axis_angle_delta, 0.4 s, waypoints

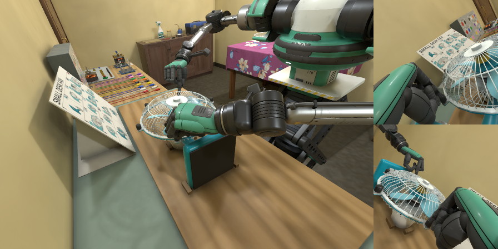R 500 -208 981, 37 43 -82, 64 53 56, 0, tips 21 44 80, 18 46 124, 6 43 74, -10 40 66, -22 39 60. L 632 40 981, 29 -48 -83, -55 62 -56, 0, tips 22 -44 81, 17 -47 124, 6 -44 75, -10 -40 66, -22 -39 60. Base. Camera 762 363 1246, -36 -74 -57, -86 49 -9

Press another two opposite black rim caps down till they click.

right position: -0.1 -0.2 -1.6; rotation: -0.62 0.78 -0.14 0.1; thumb: 0.0 0.1 0.0; index: 0.0 0.2 0.0; middle: 0.0 0.0 0.0; ring: 0.0 0.0 0.0; little: 0.0 0.0 0.0
left position: -0.1 0.1 -1.8; rotation: 0.39 0.92 0.03 0.1; thumb: -0.1 0.0 0.0; index: 0.0 -0.2 0.0; middle: 0.0 0.0 0.0; ring: 0.0 0.0 0.0; little: 0.0 0.0 0.0
